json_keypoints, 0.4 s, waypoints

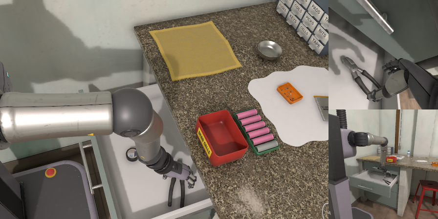R 504 -191 610, 0 -1 -100, 90 -44 0, 69, tips 12 -1 105, 18 80 105, 4 80 105, -11 80 102. Camera 269 -526 1524, 25 54 -81, 94 -34 7
{"arm": {"points": [503.8, -190.3, 730.1, 463.7, -171.8, 610.0, 543.6, -210.9, 610.2], "thumb": [12.3, -1.4, 104.7], "index": [17.6, 80.4, 105.3], "middle": [3.6, 79.8, 105.5], "ring": [-11.0, 80.4, 102.2]}}

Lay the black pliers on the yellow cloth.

{"arm": {"points": [509.6, -190.9, 659.2, 469.9, -170.9, 539.1, 549.5, -210.6, 539.2], "index": [17.6, 80.6, 105.3], "middle": [3.7, 80.0, 105.4], "ring": [-10.9, 80.5, 102.2]}}
